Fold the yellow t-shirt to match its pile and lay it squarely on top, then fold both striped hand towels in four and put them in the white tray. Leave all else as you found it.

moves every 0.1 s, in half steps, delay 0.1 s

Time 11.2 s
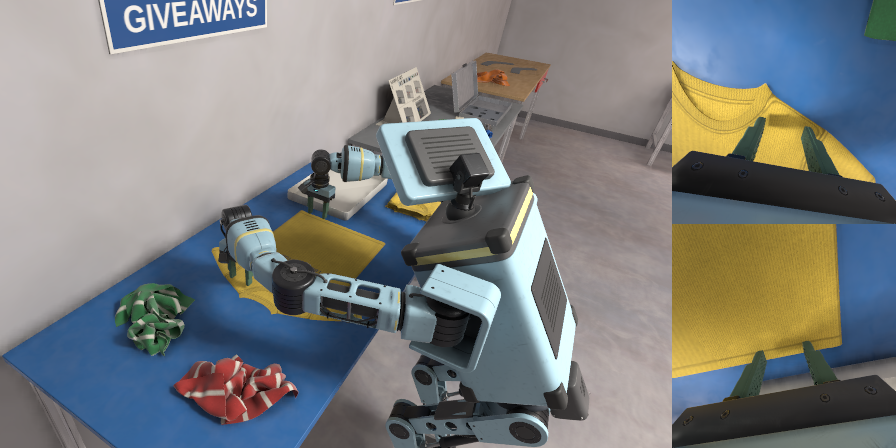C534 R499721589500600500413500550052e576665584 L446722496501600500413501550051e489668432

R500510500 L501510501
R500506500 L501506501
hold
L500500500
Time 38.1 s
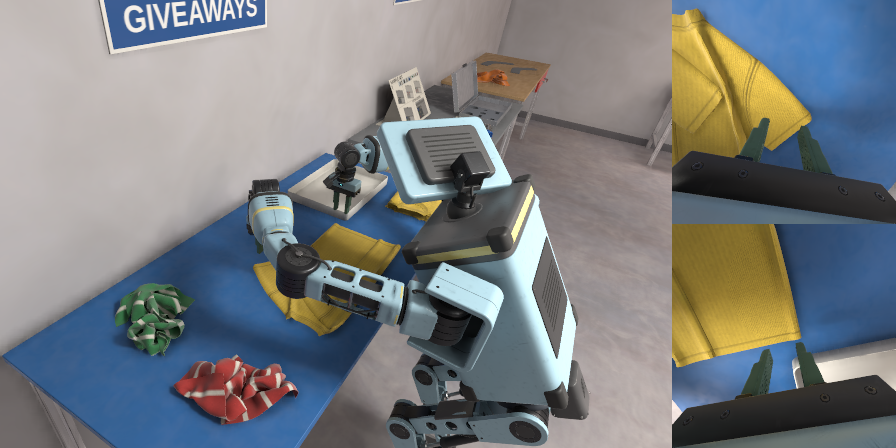C534 R520707576500600500413500549033e595656596 L463706509500600500413500550039e491659436

R490552505e491520498 L483548522
R492552503 L485548519
R496546502 L489544515
R497540500 L492538509
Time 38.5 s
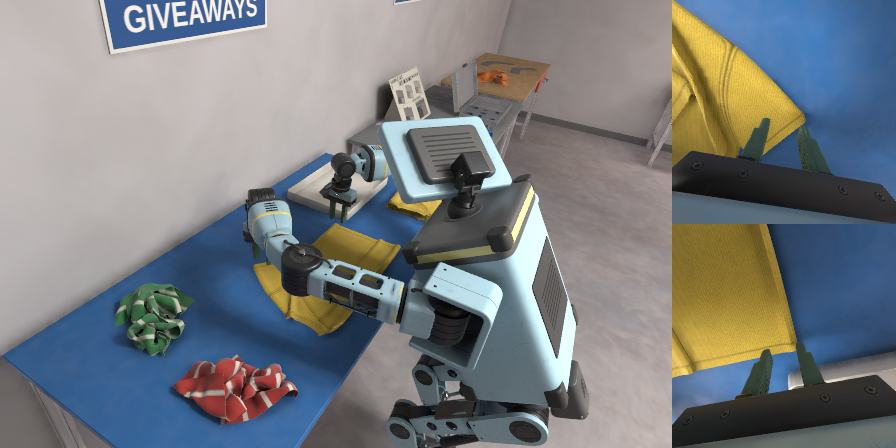C534 R518718577500600500413500550033e593660595 L460717513500600500413500550039e493664443

R497528500 L495526506
R500518500 L497516503
hold
R500502500 L500502500
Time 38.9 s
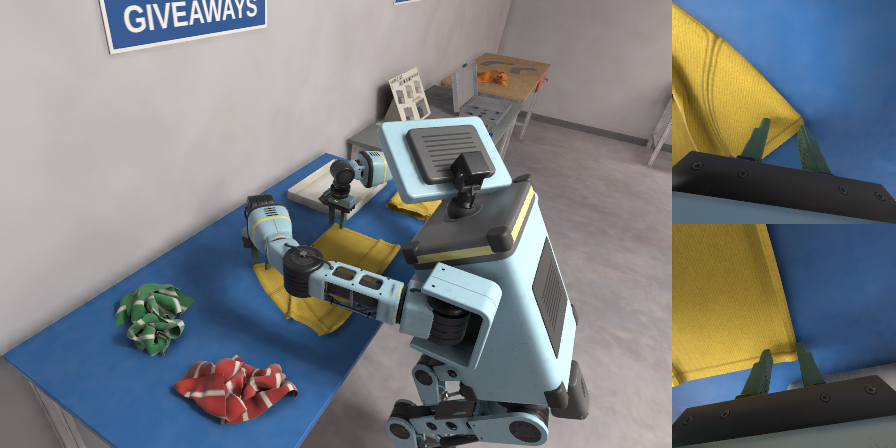C534 R518724577500600500413500550033e593664595 L459722515500600500413500550039e494667445

hold
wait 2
R506500500 L501500499
R508500500 L501500496
R507502501 L500502497
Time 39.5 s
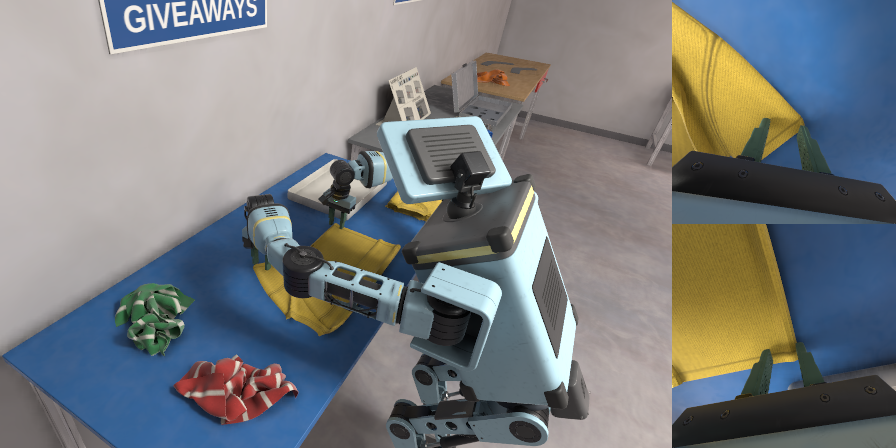C534 R518724577500600500413500549033e593664596 L459722514500600500413500550039e494667444

R503506500 L499506499
R500508500 L500508500
R500508500499500499495 L500506500500500500494
R501506499 L500506500
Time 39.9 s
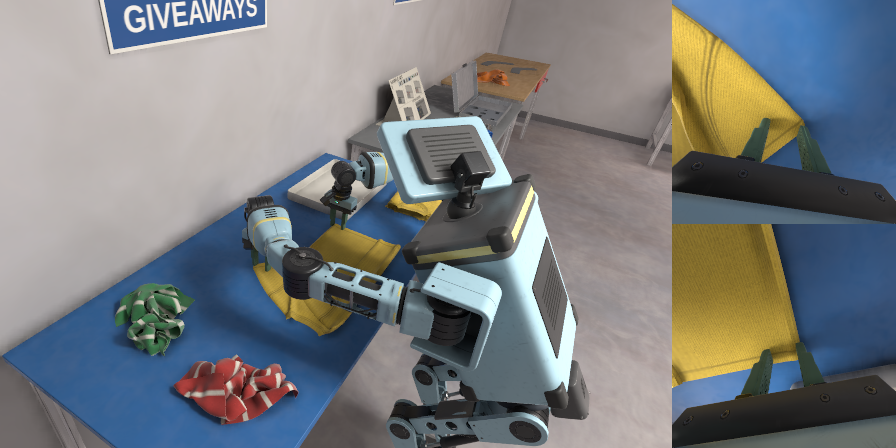C534 R519725577500600500413500549033e593664596 L459723514500600500413500550039e494668444

R503506497500500500491 L500506500500500500493
R504504498 L500506500
R504506498500500500494 L500506500500500500492
R504506498 L500506500
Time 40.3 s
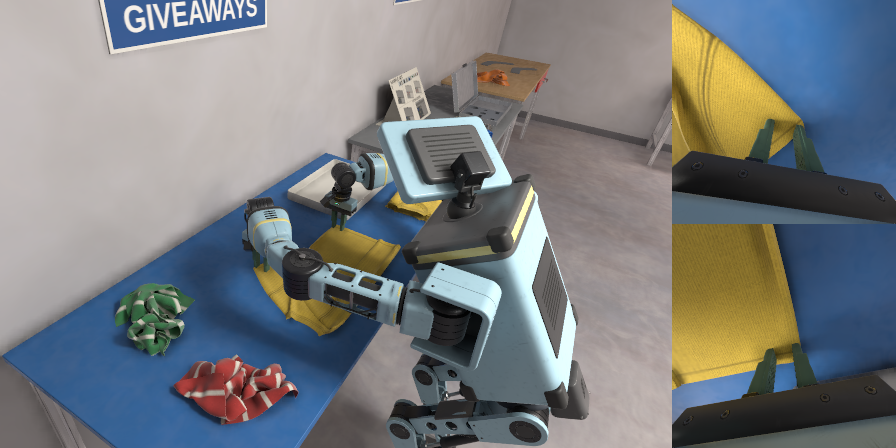C534 R519726577500600500413500549023e594665596 L459724514500600500413500550028e494669444

R504508498500500500496 L500508500500500500496
R504508498
R504508498500500500496 L500508500499500499494
R504508498
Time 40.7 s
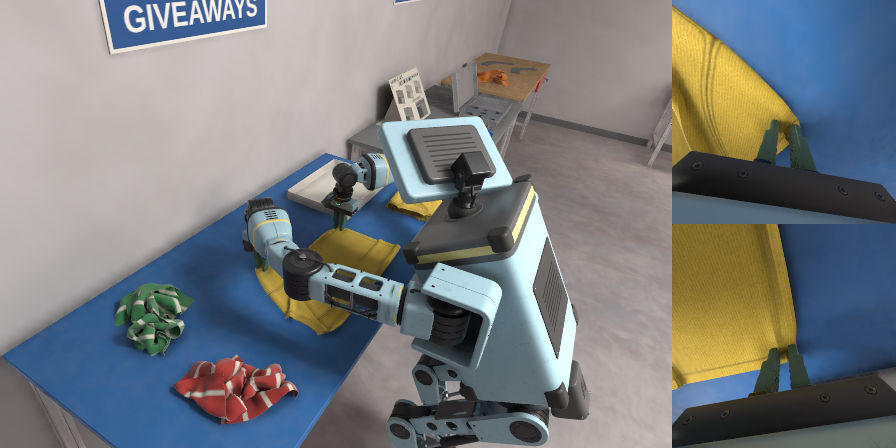C534 R520726576500600500413500549010e595665596 L459724514500600501413500550010e494669444

R504508498499500499497 L500508500499500499497
R504508498
R504508498501500499495 L500506500500500500495
R505508497
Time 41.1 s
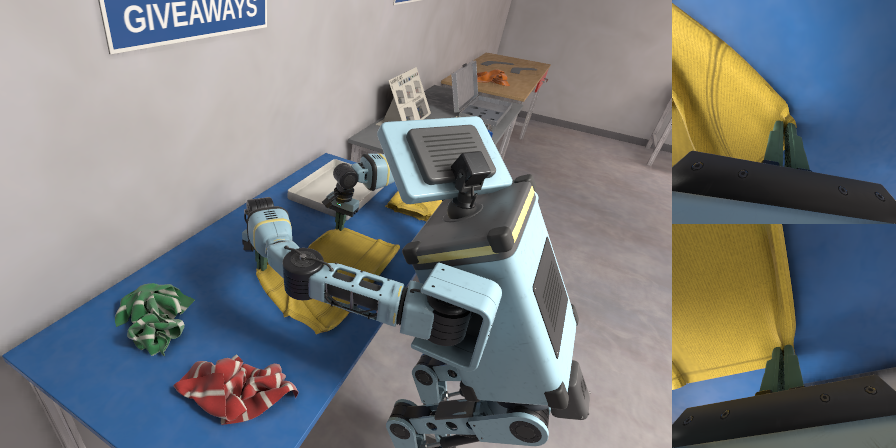C534 R521726576499600500413500550004e595665597 L459724514500600500413500549005e494669445

R505508497 L500508500
R504508498499500499500
hold
hold
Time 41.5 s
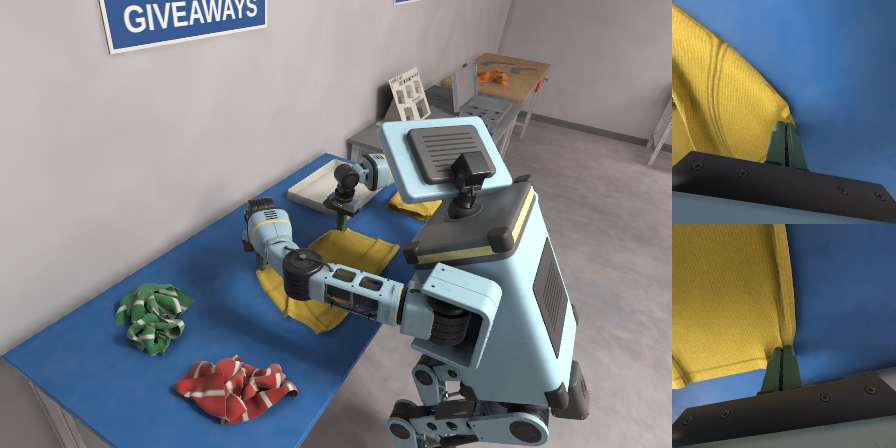C534 R521726575499600500413499549002e595665597 L459724514500600501413500549001e494669444

hold
hold
R501506501
R501508501
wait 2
R501506501 L500502500
R501504501500500500500 L499496499
R500498503 L500486497499500501500
R499492501501500501500 L501472499
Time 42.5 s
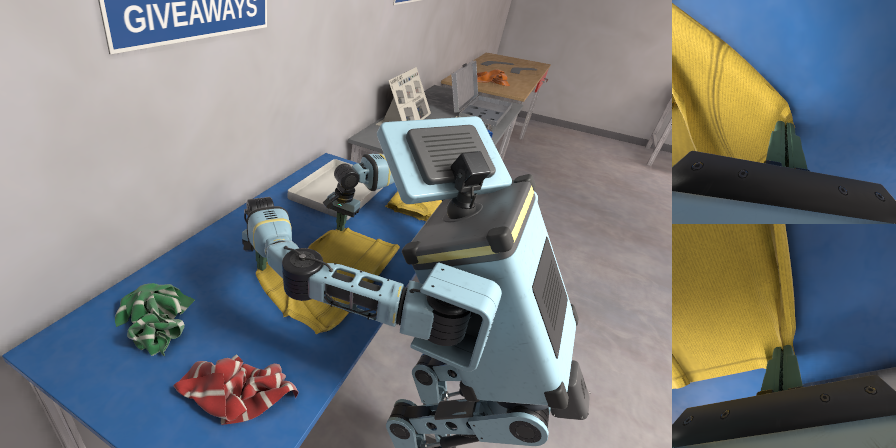C534 R521726576499600500413499549002e596665597 L459723514500600500413500549001e494669444

R500486500503500503500 L504460498501500501500
R500482500503500505500 L505452494501500501500
R500480500 L508450491
R503480500502500504500 L514452491501500501500
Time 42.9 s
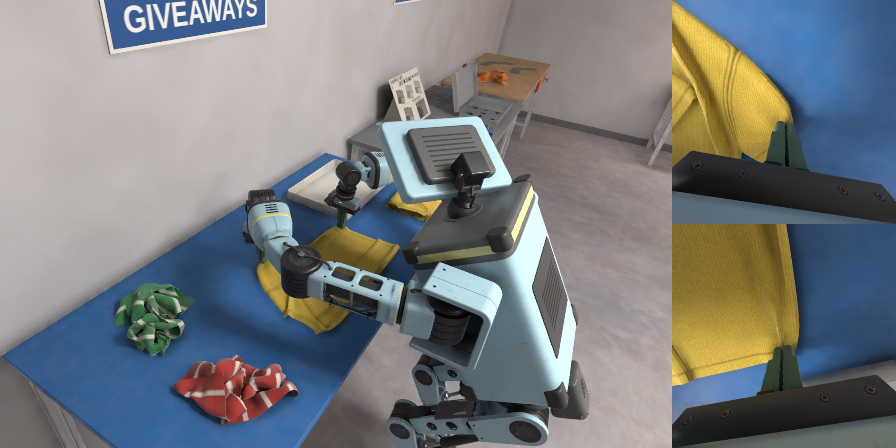C534 R521723576497600502413496549002e597664597 L460715513499600501413498549001e493665442

R505482497503500505500 L518456489
R507484495 L522456485500500503500
R510484495502500504500 L526458483500500503500
R510486495502500504500 L527460481501500501500e493476469
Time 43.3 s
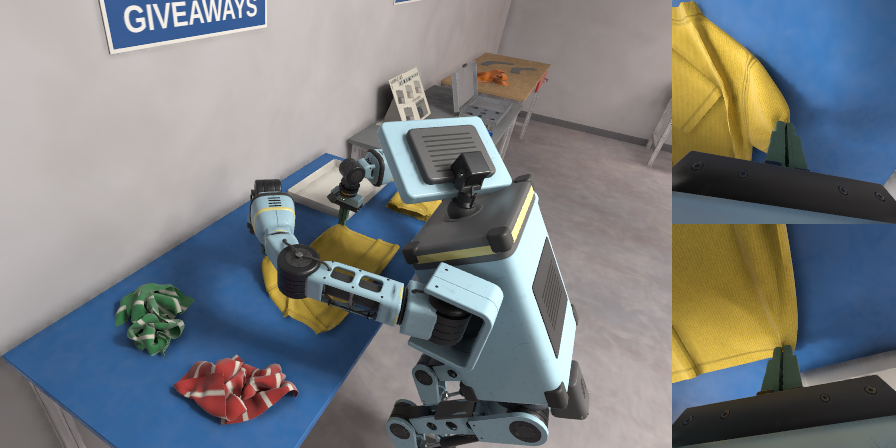C534 R523719575493600503413493549002e599662599 L465704510497600502413496549001e491660436

R511488494503500505500 L531464480501500501500
R512488492 L534468480501500501500
R514488494503500503500 L536470478501500501500
R512490495502500504500 L537474477501500501500
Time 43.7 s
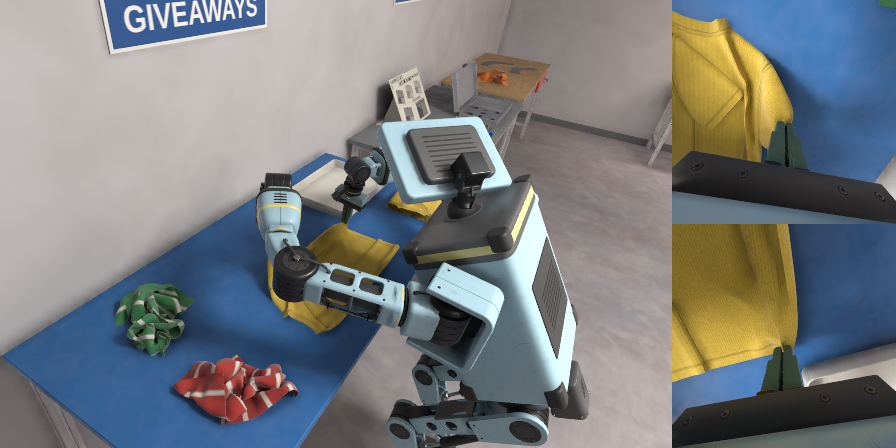C534 R525716574491599505414490549002e601661600 L471697506495600503413494549001e490657430

R512492492503500505500 L538478475
R512492492 L540482477501500501500
R512494492502500504500 L541486475
R514494494502500504500 L540490474500500503500e498490469
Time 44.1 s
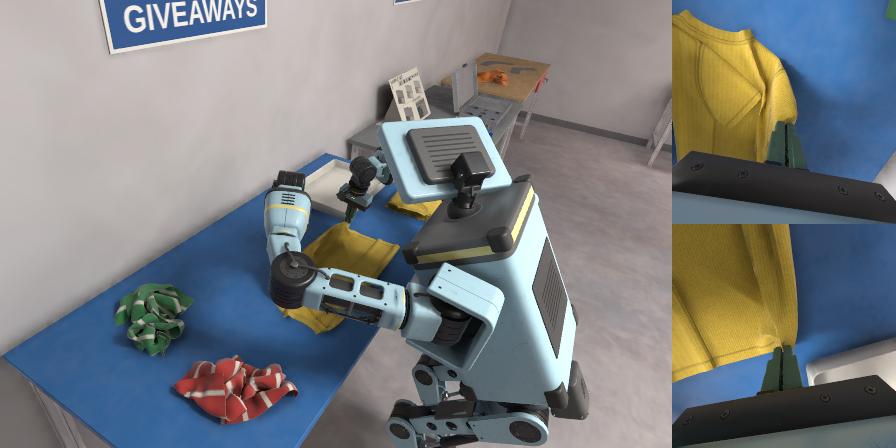C534 R528714572488599507414486549002e604660601 L479693501494600504413492549001e489655423

R512496492503500503500 L536492478
R510498495503500503500 L529494483
R505502497 L519498488
R504500498 L512500492
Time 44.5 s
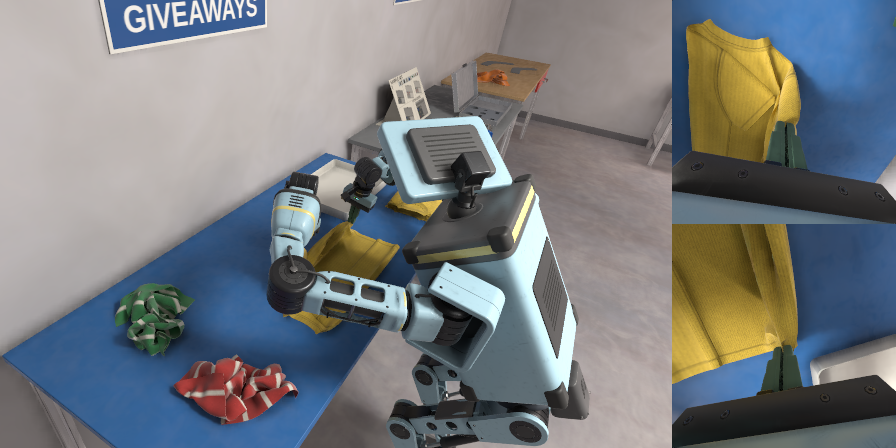C534 R530714571485599509414483549002e607660602 L487691496492600504413491549001e488654418

hold
hold
hold
hold
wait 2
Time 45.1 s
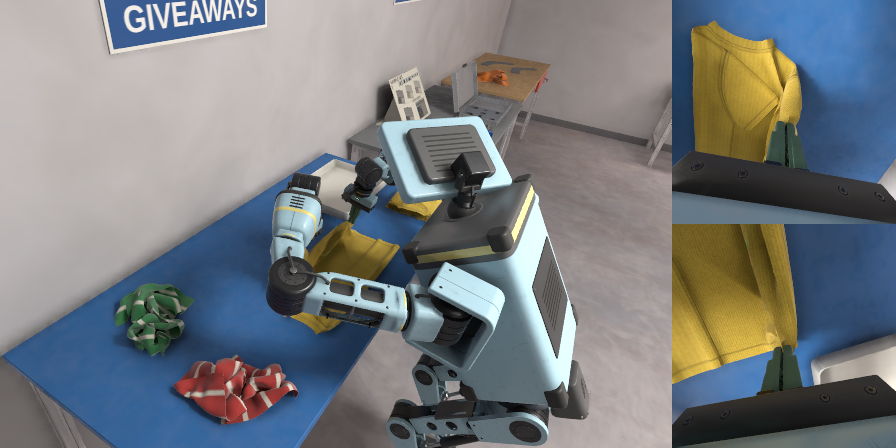C534 R530714571485599509414483549002e607660602 L487691495493600504413492549001e488654417

R501500499501500501500 L504500498
R505500497 L508500494501500501500
R510498495500500503500 L515500489
R514496494500500503500 L523502486501500501500
R519498493502500504500 L533506481500500503500
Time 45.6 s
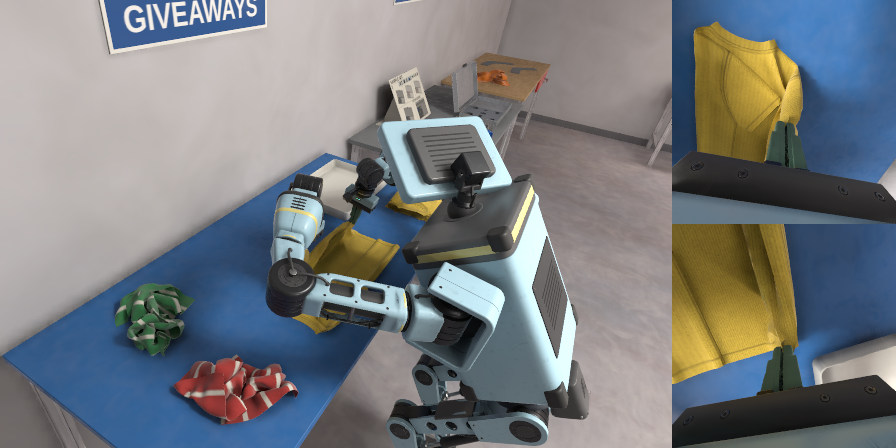C534 R532713570484598509415482549002e609660602 L490691494492600505414491549001e488654415

R521498492503500505500e517494505 L538510478502500504500
R522498490e517492505 L540512477e500502476
R522500490503500503500 L537512477501500501500
R521502489502500504500 L533516478501500501500
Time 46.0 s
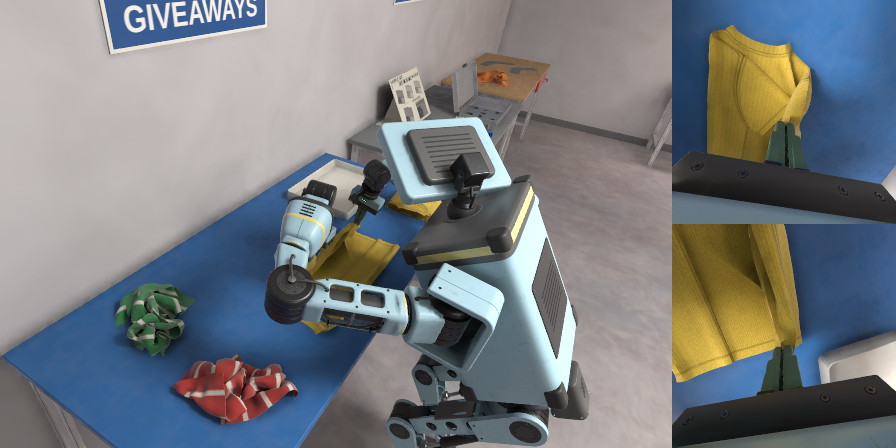C534 R536713568481598511415478548002e613659603 L498693489490599506414488549001e488655410

R519506490502500504500 L534524480501500501500
R518504492503500505500 L533528481
R516506491 L530532481500500503500
R516510491502500504500 L530536481
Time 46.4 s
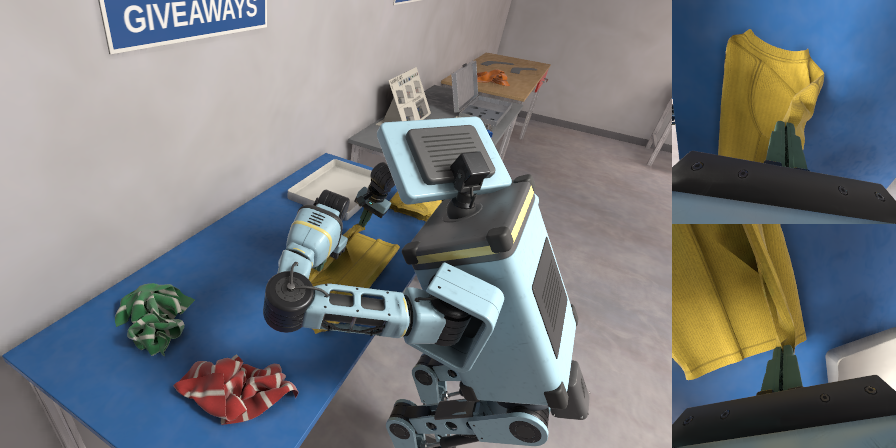C534 R540714566478597512416475548002e615660604 L504698485489599507414487549001e488657408

R515512492502500504500 L529540483501500501500
R514512494503500505500 L525540484501500501500
R512512492503500505500 L523540486
R511512494503500505500 L521542489501500501500e501514496
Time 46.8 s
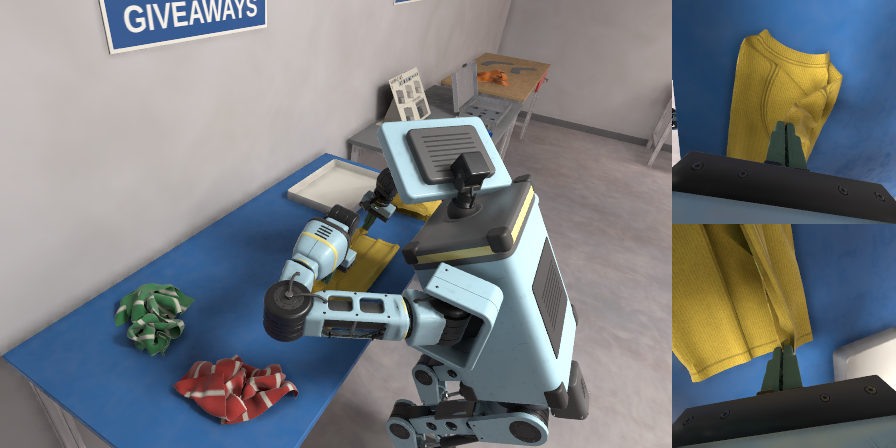C534 R543716564475596514417472547002e618661604 L510706481487599507414485549001e488661406

R510514495503500505500 L519542490
R508514497503500505500 L514536491501500501500
R505512497 L509530492
R504508498501500501500 L507520495
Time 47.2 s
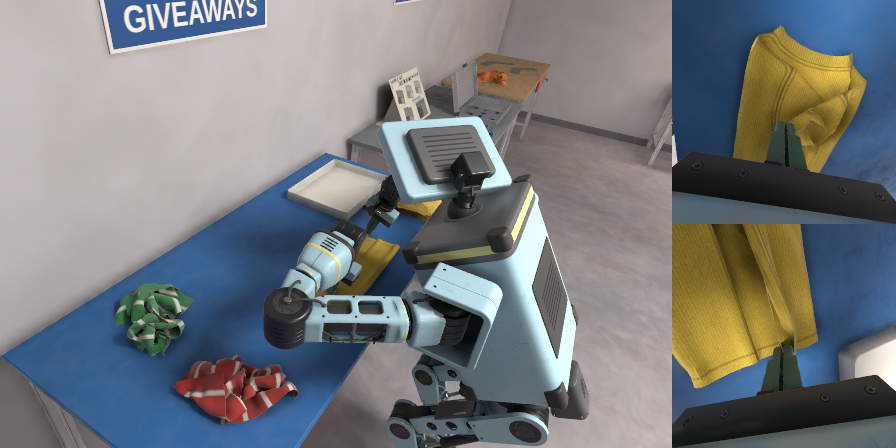C534 R546719563471594516418467547002e620663605 L514715479486599508414483549001e488666404

R501506499501500501500 L504512498
L503506500500500503500
L500502500
hold
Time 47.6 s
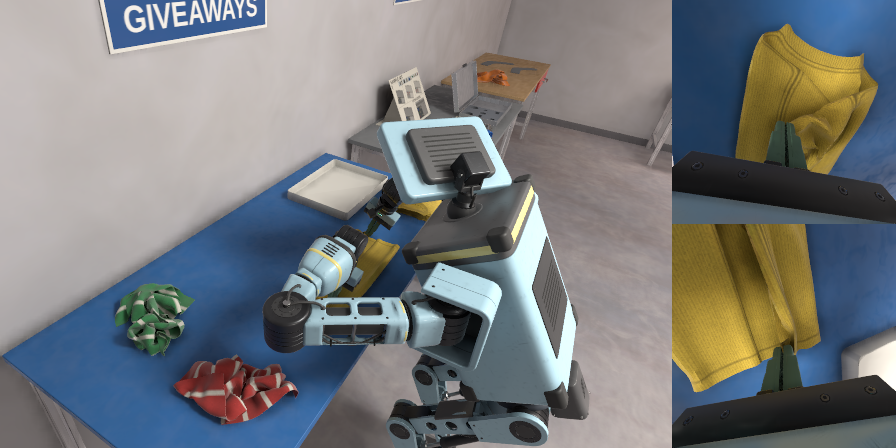C534 R546720563470594517418466546002e620663605 L515718479485599509414483549001e488667404

hold
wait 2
R503500500 L504498498498500496500
R504500498 L511498497495500493500
R504500498 L517498493495500490500
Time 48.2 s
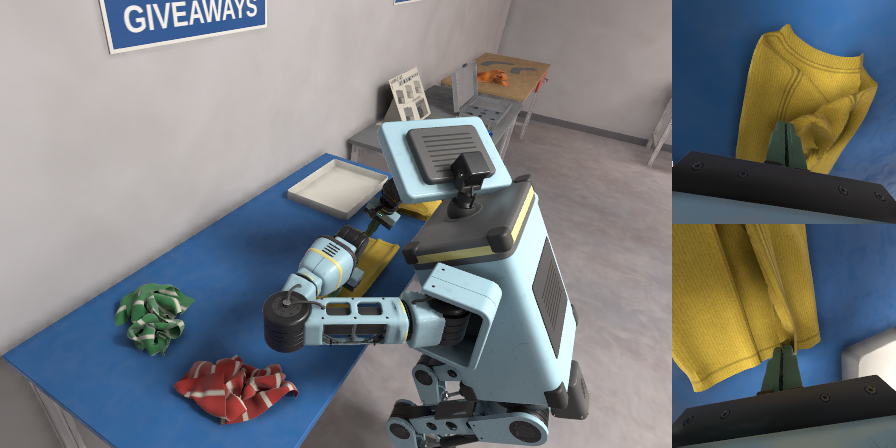C534 R546720563470594517418466546002e620663605 L515718478486599508414484549001e488667404

R503502497 L522498493495500490500
R503504497 L524504492495500490500
R504506498 L522508493494500492500
R504506498 L518510495497500495500
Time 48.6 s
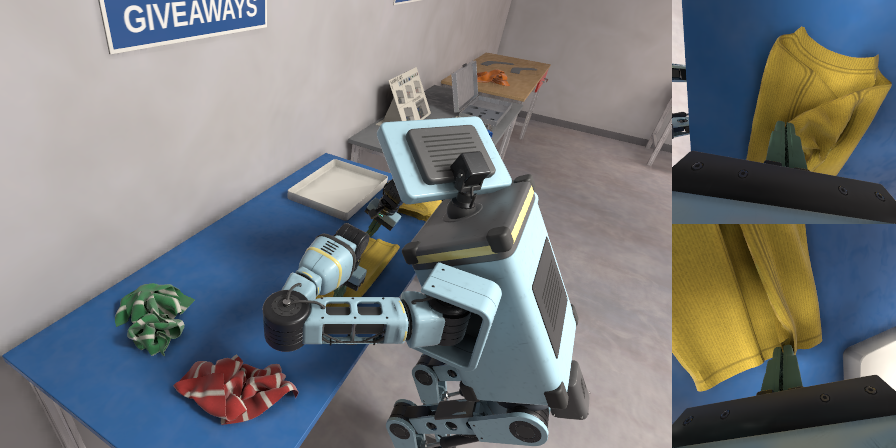C534 R547720562470594517418466546002e620664605 L519718477492600504413491549001e488667405

R501506499 L513508498498500496500
hold
R500500500
hold
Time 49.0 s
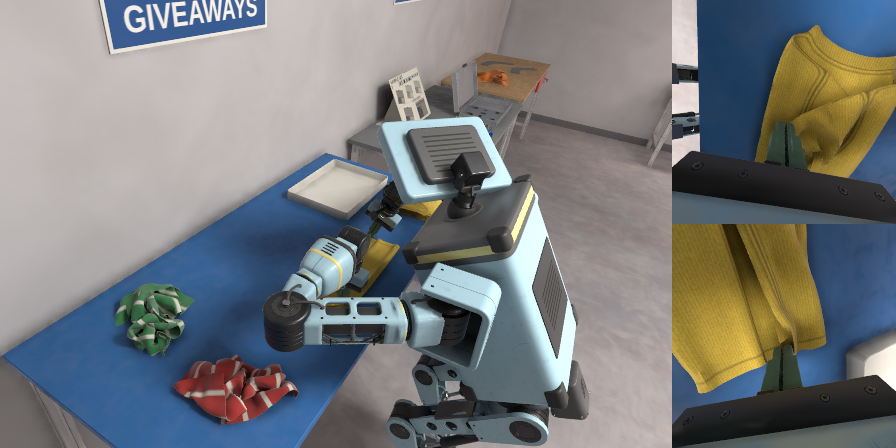C534 R547721562470594517418466546002e620664605 L522719476496600502413495549001e488668406

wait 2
L497496500
R499496501 L495490503
R497492503499502499500 L489480506
R496490502498502496500 L485470508
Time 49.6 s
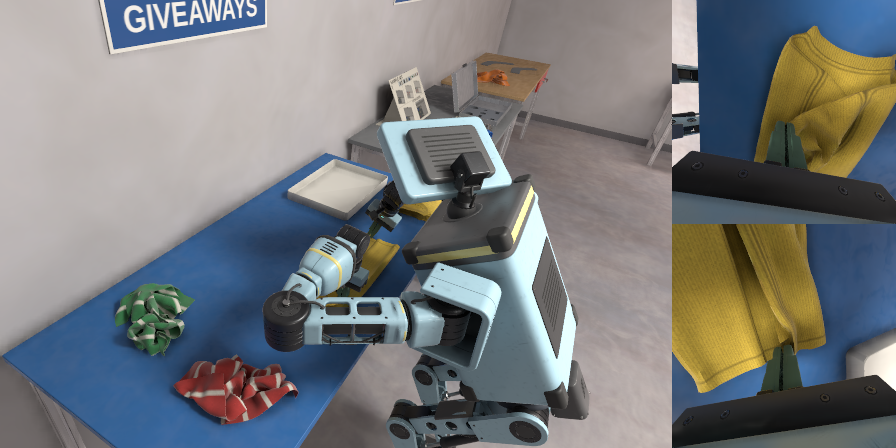C534 R547721562471594517418466546002e620664605 L521718477496600502413495550001e488667406

R493486502497500495500 L477458511
R490480505497498495500 L470450513
R489478509497500495500 L467446516
R489478506497500495500 L466450517e500470506
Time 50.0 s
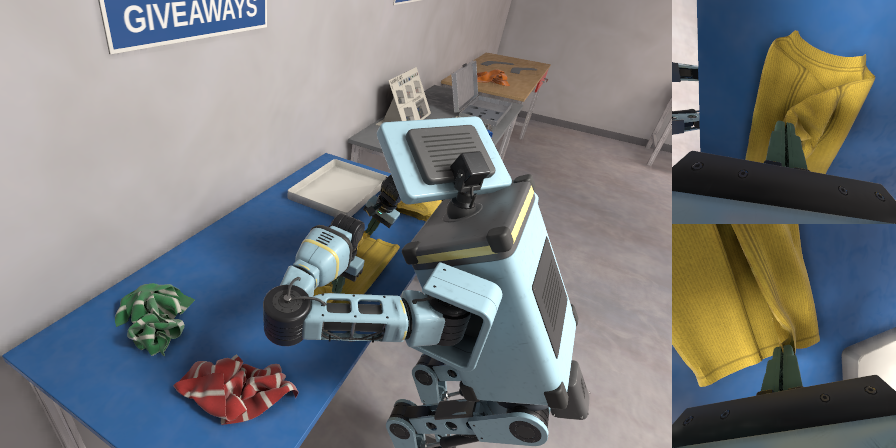C534 R545717563474596514417471547002e618662605 L516708479496600503413495550001e488662407

R488476508495500493500e487480496 L463450518e502468504
R486474506497500492500 L463448518
R485472508497500492500 L461446519
R484470509495500493500 L461446519
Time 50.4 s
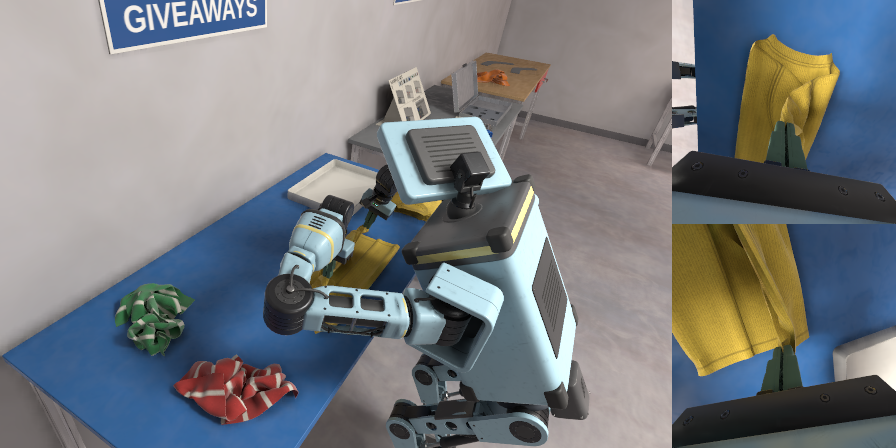C534 R543713564479597512416476548002e616659604 L509699483496600502413495550001e488657408

R482470511495500493500 L460448521
R479470511497500495500 L459452522499500499500e505464515
R479478511497500492500 L456462522e506458514
R478486513495500490500 L455476524e505472515
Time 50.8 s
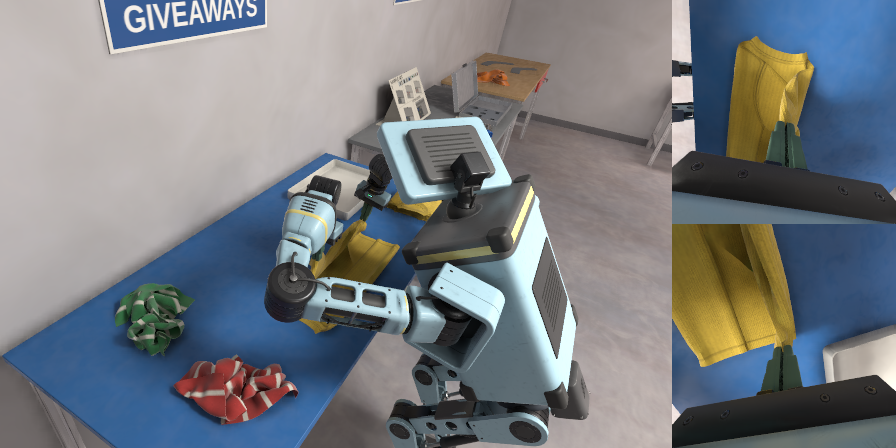C534 R539706566484598509415482549002e613656603 L501687487497600502413496550001e489651411

R477494514495500490500 L450490525499500499500e503488521
R474498514495500490500 L449498527e500502530
R473498516494500489500 L446498530499500499500e500504533
R473502516494500489500 L446502530500500497500e502502531
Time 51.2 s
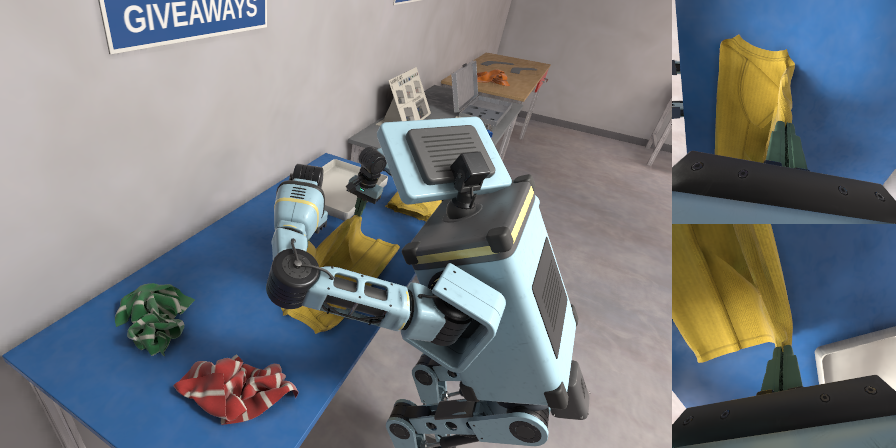C534 R534704569491599505414489549002e608655601 L490684493498600501413498550001e489648416

R474502514494500492500 L452500527
R479504511494500492500 L462500522499500499500
R486500509497500495500 L475500516
R493500505498500496500 L485500508
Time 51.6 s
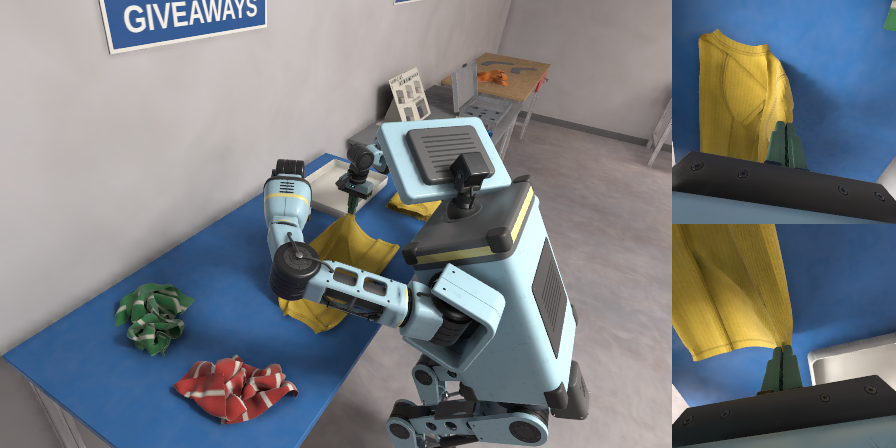C534 R528705573499600500413499550002e601656599 L480684499500600500413500550001e490648424

R496500502 L492500503
hold
hold
hold
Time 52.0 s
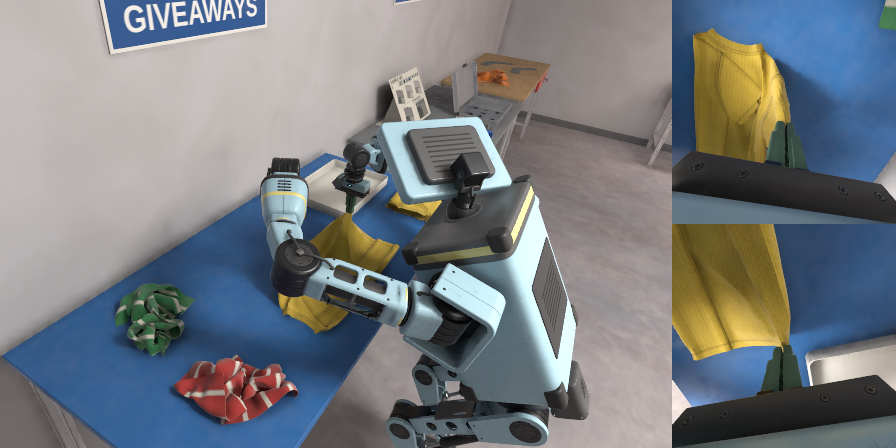C534 R528705573500600500413500550002e600656599 L478684500500600500413500550001e490648425

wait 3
R500496500 L499492501
R499494501 L496484502
R496488502 L495474503
R494486500 L492470503e508470509
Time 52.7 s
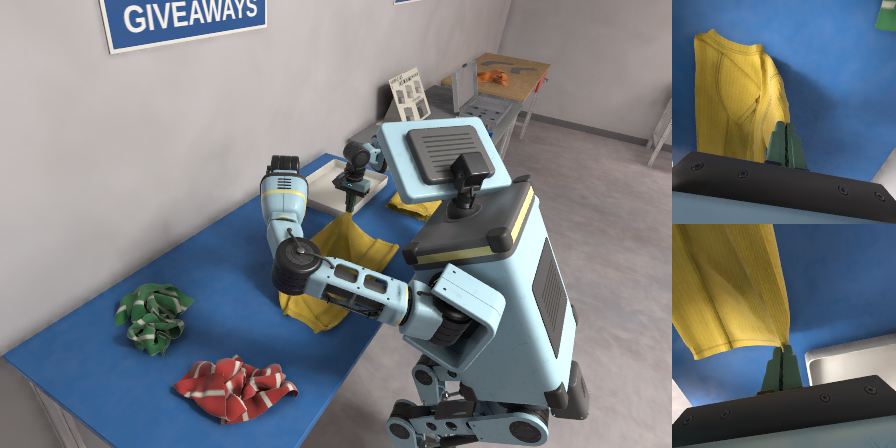C534 R527704573500600500413500550002e600655599 L477682500500600500413500550001e490647425

R494484500 L490466505e510462509
R496486502 L490466505e510468509
R496488502 L492474503
R497490500 L493480502
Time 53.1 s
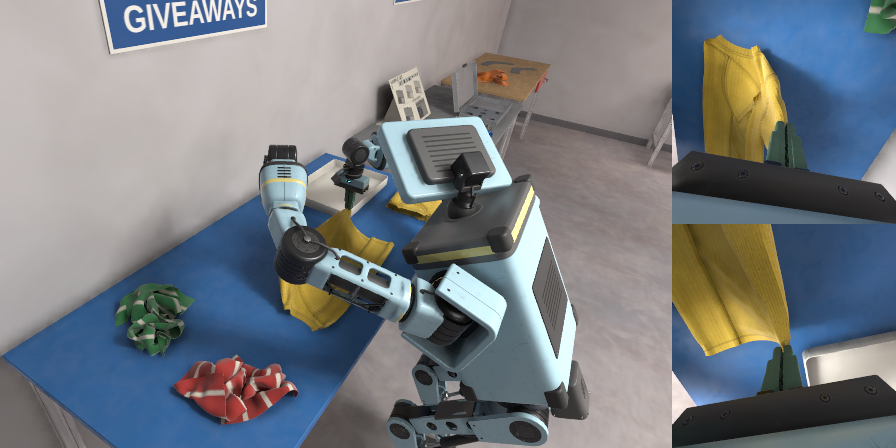C534 R526701573500600500413500550002e599654598 L475674501500600500413500550001e492640428

hold
hold
L500500500
hold
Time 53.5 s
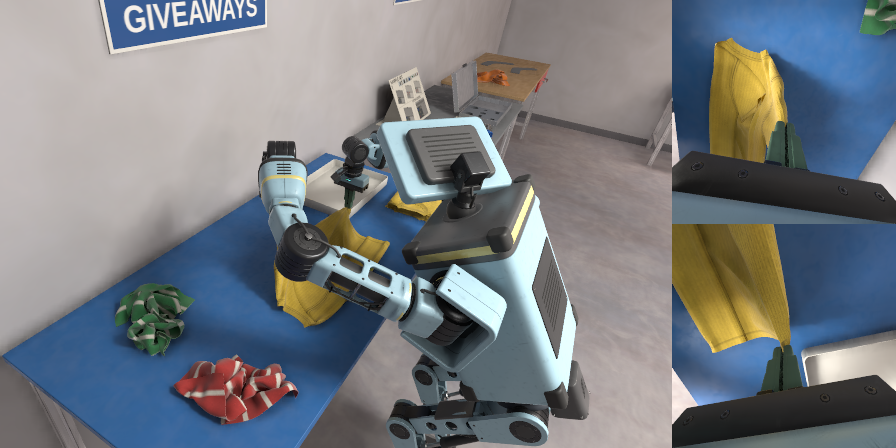C534 R526700573500600500413500550002e599653598 L475673501500600500413500550001e493640428

hold
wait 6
R496504502 L495504503
R492508506 L488510508
R484518509 L478524515
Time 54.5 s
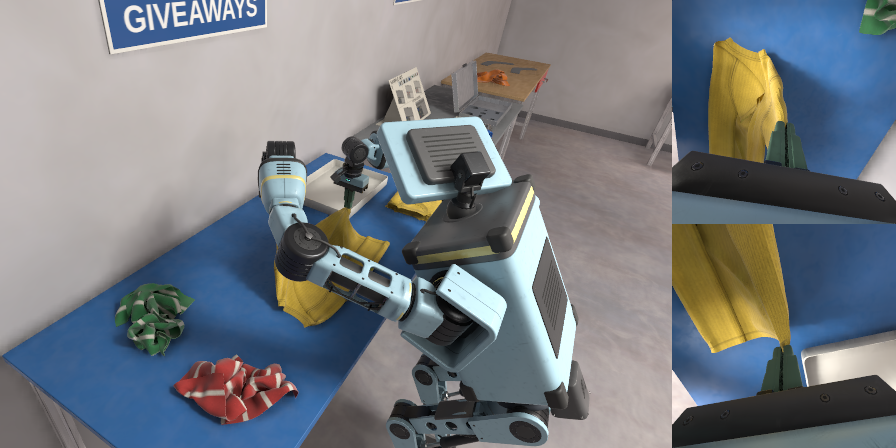C534 R525701574500600500413500550002e598654597 L474674502500600500413500550001e493640429

R477524514 L469534520
R477528514 L466538520
R478528513 L467538519
R481528510 L470540519
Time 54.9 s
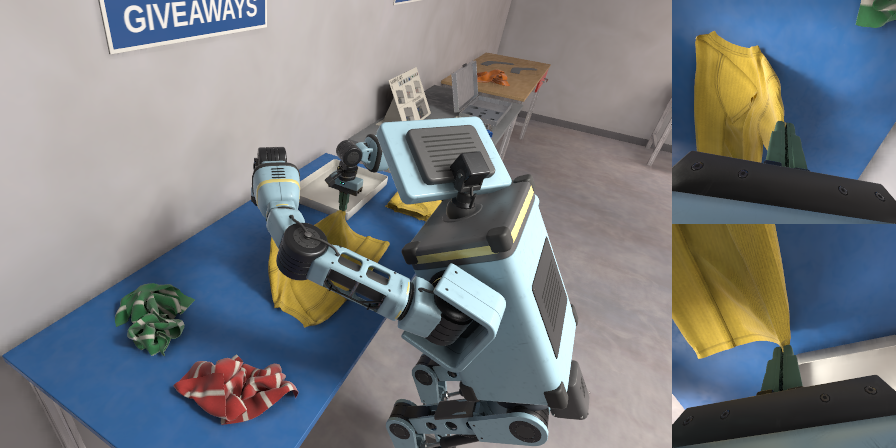C534 R520706577500600500413500550002e595657596 L467682506500600500413500550001e493644435

R484528509 L471542517
R485528511e493506496 L474546514
R486526509 L475546513
R488526505 L477548511
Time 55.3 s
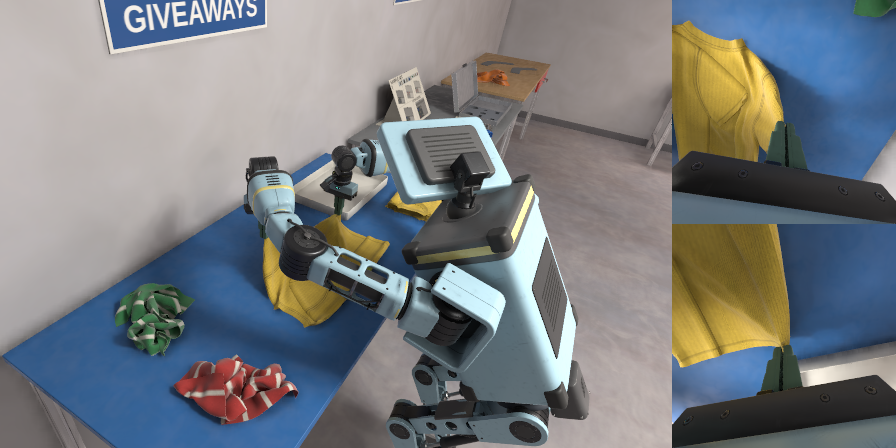C534 R517712579500600500413500550002e593659595 L461691509500600500413500550001e493650440

R490526505 L478546513
R493522505 L485536511e502514518
R496514502 L492522506e502502510
Le500498503
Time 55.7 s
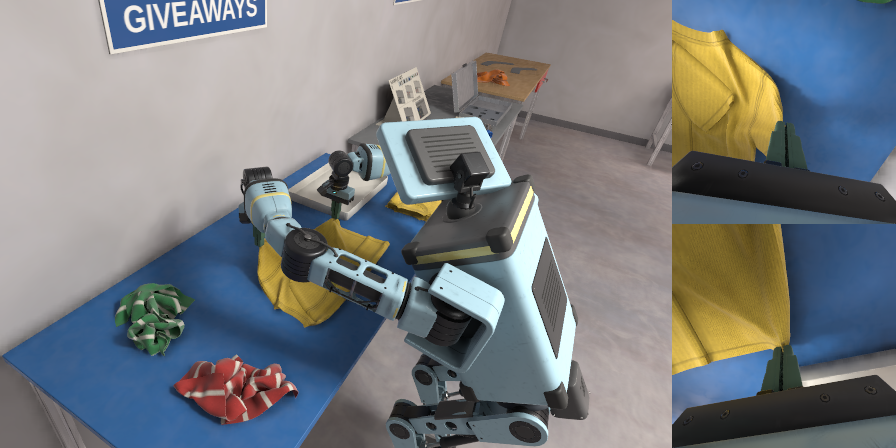C534 R516717580500600500413500550002e591661595 L458699511500600500413500550001e494653443

R500500500
hold
hold
L500500500
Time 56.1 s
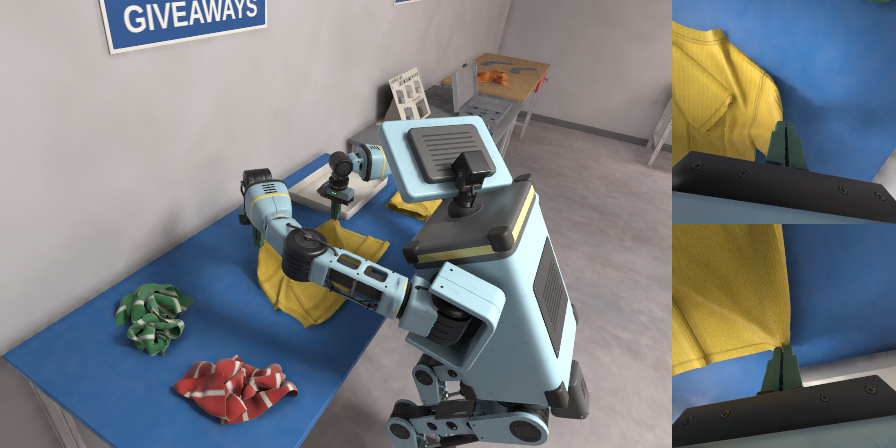C534 R516717580500600500413500550002e591660594 L458699511500600500413500550001e494653443

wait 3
R501498501 L504494498
R504494498 L511486494
R508488497502500504500 L520472486501500501500
R511486494503500505500 L531464480502500504500
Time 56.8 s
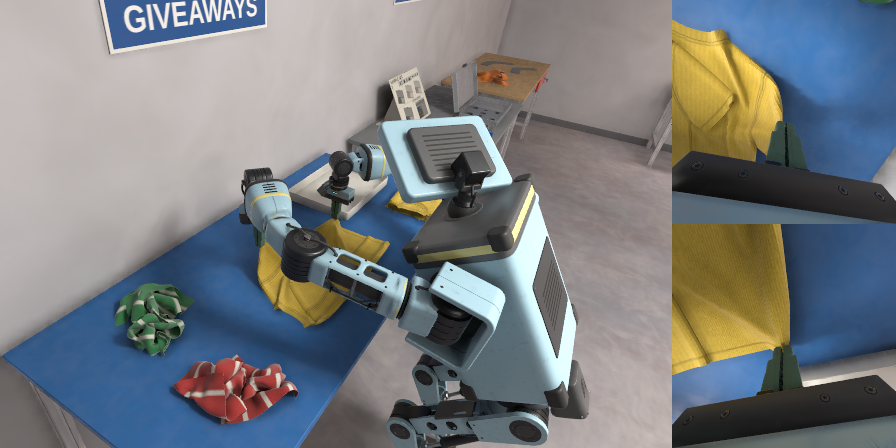C534 R516716580500600500413500550002e592660595 L459698511500600500413500550001e493652441

R515484492505500507500 L542464474503500505500
R518484492505500510500 L549470469505500507500
R522486490506500511500 L553480464505500510500
R525490487505500510500 L556486464506500511500e493484432
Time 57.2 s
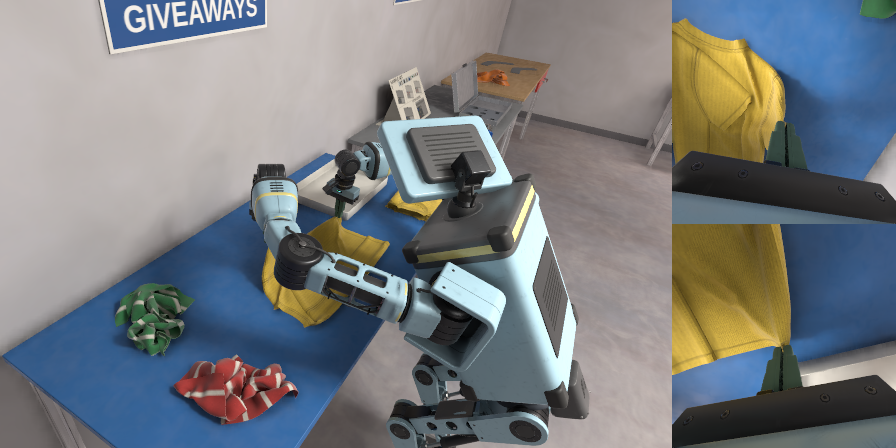C534 R520713578493600504413492549002e598659598 L469690504494600503413494550001e490648426

R526494486505500510500 L559492464508500512500
R526496486506500511500 L560496463508500512500
R526498486508500512500 L559504464508500512500
R529502483506500511500 L556514464506500511500
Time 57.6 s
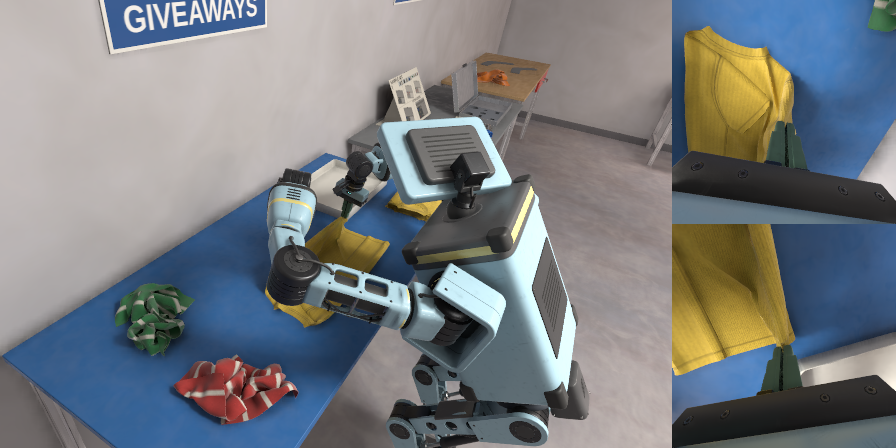C534 R525711575485598509414482549002e605659601 L481689496484598509415482549001e489647413

R530508484505500510500e533496511 L555528466506500511500
R530510484506500511500 L555536469505500510500
R527512484506500511500 L551542470506500508500
R526516486505500510500 L548546473505500507500
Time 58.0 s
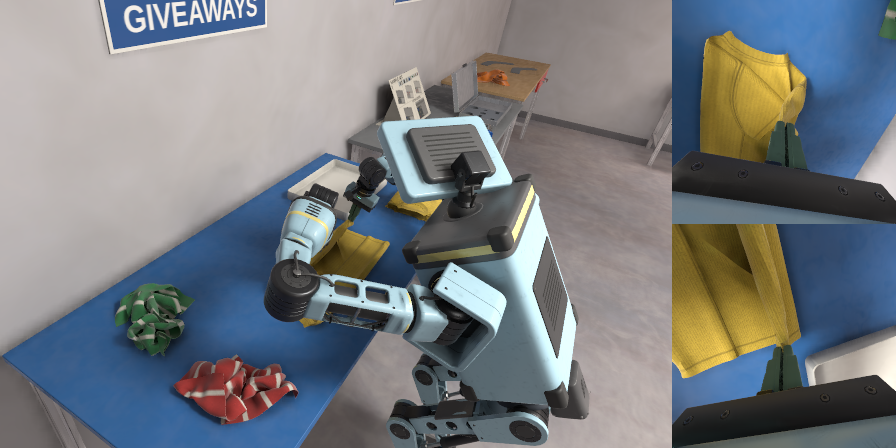C534 R531712572478597513416474548002e610659602 L491694490477596513416474548001e489648407

R523518486505500510500 L544550475503500505500
R522520487506500508500 L538554478503500505500e499516489
R519522490505500507500 L533552481
R515520492505500507500 L526548486501500501500
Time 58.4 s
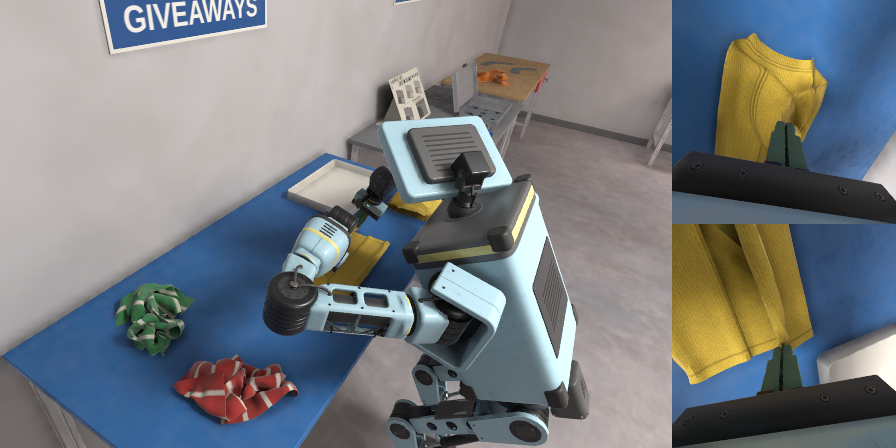C534 R536716568471594516418467547002e615661604 L501705484472595516418468547001e489652403

R510514495503500505500 L516536491
R505510497 L510524495
L505510497500500500500
R500502500
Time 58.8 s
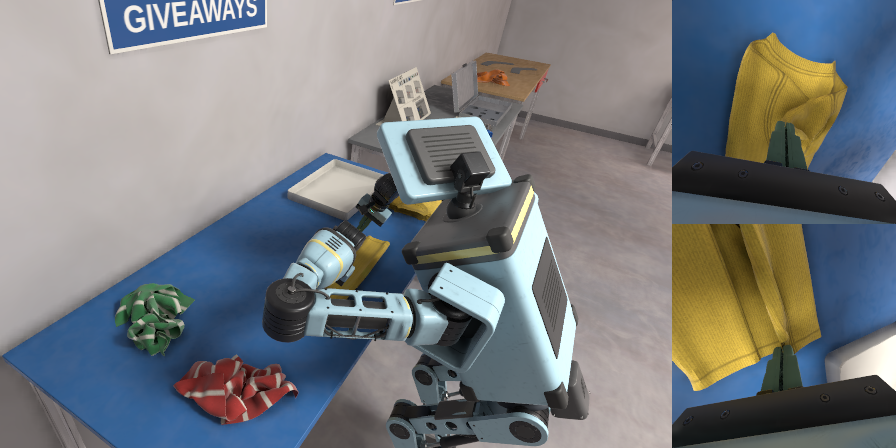C534 R538720567468593518419463546002e617663604 L505713482471594517418467546001e489656402

L500500500
hold
hold
hold
hold
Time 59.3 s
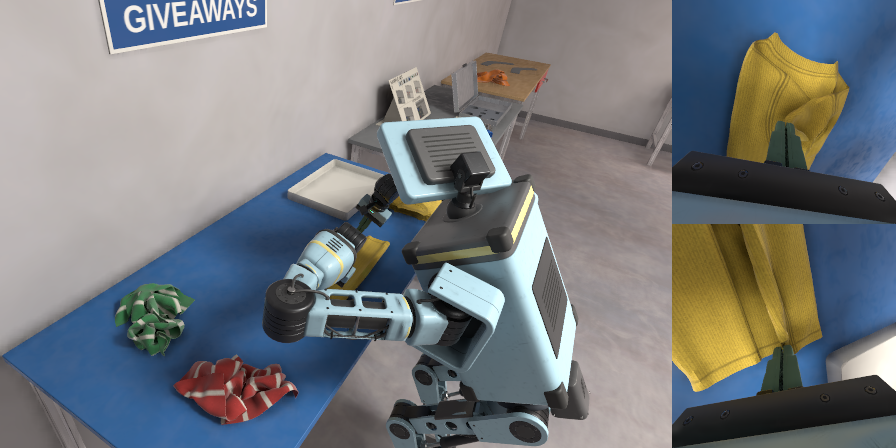C534 R538720567468593518419463546002e617663604 L505713482471594517418466546001e489656402

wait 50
L501504499
R500502500 L503508497
R500504500 L505514497
R500506500 L505518497
